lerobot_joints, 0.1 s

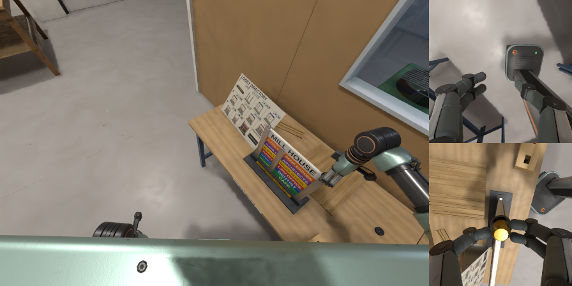R joints -7 54 111 54 -95 -119, 386 -429 330, 0 0 -100, -72 69 0, 27, tips 0 -23 129, 12 22 131, -12 22 130. L joints -52 4 139 1 -87 91, 152 251 241, 0 3 -100, -4 -100 -3, 49, tips 0 34 146, 12 -32 146, -12 -32 146. Torso joints 923. Base. Camera 122 0 943, 55 1 -83, 2 -100 0
{"right_j1.pos": -7.2, "right_j2.pos": 54.3, "right_j3.pos": 111.2, "right_j4.pos": 54.0, "right_j5.pos": -95.3, "right_j6.pos": -119.2, "right_grip.pos": 22, "right_thumb_x.pos": 0.0, "right_thumb_y.pos": -22.8, "right_thumb_z.pos": 129.4, "right_index_x.pos": 11.5, "right_index_y.pos": 21.6, "right_index_z.pos": 130.8, "right_middle_x.pos": -11.5, "right_middle_y.pos": 21.7, "right_middle_z.pos": 130.5, "left_j1.pos": -51.5, "left_j2.pos": 3.9, "left_j3.pos": 138.8, "left_j4.pos": 0.7, "left_j5.pos": -87.4, "left_j6.pos": 90.7, "left_grip.pos": 39, "left_thumb_x.pos": 0.0, "left_thumb_y.pos": 33.6, "left_thumb_z.pos": 145.6, "left_index_x.pos": 11.5, "left_index_y.pos": -32.5, "left_index_z.pos": 146.5, "left_middle_x.pos": -11.5, "left_middle_y.pos": -32.5, "left_middle_z.pos": 146.5, "t1.pos": 923.4, "forward.pos": 0.0, "left.pos": 0.0, "turn_left.pos": 0.0}

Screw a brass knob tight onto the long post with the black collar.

{"right_j1.pos": -7.0, "right_j2.pos": 53.9, "right_j3.pos": 111.1, "right_j4.pos": 53.7, "right_j5.pos": -95.7, "right_j6.pos": -146.8, "right_grip.pos": 17, "right_thumb_x.pos": 0.0, "right_thumb_y.pos": -17.8, "right_thumb_z.pos": 129.4, "right_index_x.pos": 11.5, "right_index_y.pos": 16.6, "right_index_z.pos": 130.8, "right_middle_x.pos": -11.5, "right_middle_y.pos": 16.7, "right_middle_z.pos": 130.5, "left_j1.pos": -51.5, "left_j2.pos": 3.9, "left_j3.pos": 138.8, "left_j4.pos": 0.7, "left_j5.pos": -87.4, "left_j6.pos": 90.7, "left_grip.pos": 39, "left_thumb_x.pos": 0.0, "left_thumb_y.pos": 33.8, "left_thumb_z.pos": 145.6, "left_index_x.pos": 11.5, "left_index_y.pos": -32.8, "left_index_z.pos": 146.5, "left_middle_x.pos": -11.5, "left_middle_y.pos": -32.8, "left_middle_z.pos": 146.5, "t1.pos": 923.3, "forward.pos": 0.0, "left.pos": -0.1, "turn_left.pos": 0.0}
